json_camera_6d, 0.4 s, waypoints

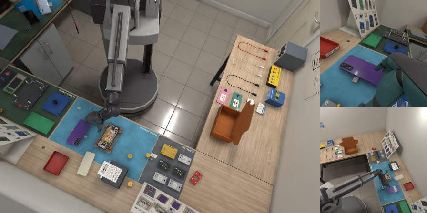R -414 127 1211, -25 70 68, -92 -39 6, 53, tips 15 -2 122, 15 96 121, 6 36 87, -9 31 78, -18 32 70. Base. Camera 1272, 11 -40 -91
{"arm": {"position": [-0.414, 0.127, 1.211], "rotation": [-0.305, 0.606, -0.735, -0.920, -0.386, 0.063], "gripper": 0.053, "thumb": [0.015, -0.002, 0.122], "index": [0.015, 0.096, 0.121], "middle": [0.006, 0.036, 0.087], "ring": [-0.009, 0.031, 0.078], "little": [-0.018, 0.032, 0.070]}, "base": [0.000, 0.000, 0.000]}

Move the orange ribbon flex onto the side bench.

{"arm": {"position": [-0.370, 0.125, 1.220], "rotation": [-0.321, 0.620, -0.716, -0.918, -0.388, 0.077], "gripper": 0.031, "thumb": [0.015, 0.014, 0.108], "index": [0.015, 0.080, 0.107], "middle": [0.006, 0.036, 0.087], "ring": [-0.009, 0.032, 0.078], "little": [-0.018, 0.032, 0.071]}, "base": [0.000, 0.000, 0.000]}
